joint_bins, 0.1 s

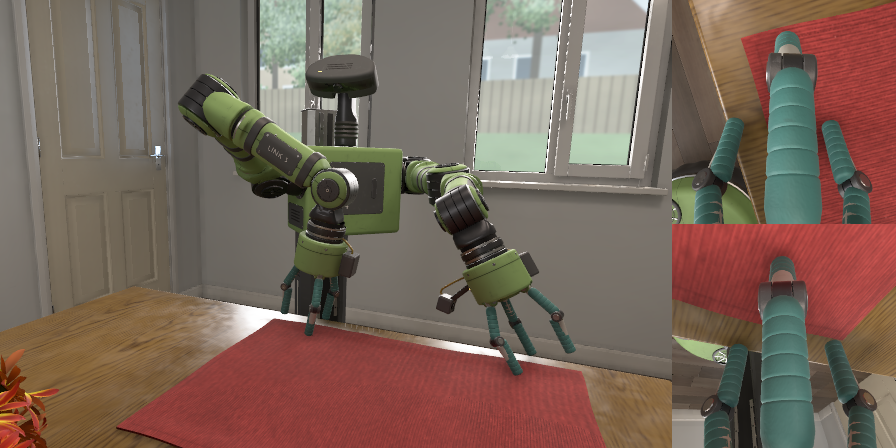R joints -54 144 39 105 115 -71 33, 438 -243 767, -14 -14 -98, 28 -95 10, 72. L joints 89 -15 -100 25 -113 74 -76, 694 9 774, 48 26 -84, 78 -57 27, 72. Torso joints 536. Camera 1087 -477 1042, -90 40 -16, 40 92 2

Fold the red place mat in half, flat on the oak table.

127 129 128 127 128 128 128 141 128 129 128 131 128 128 130 141 128
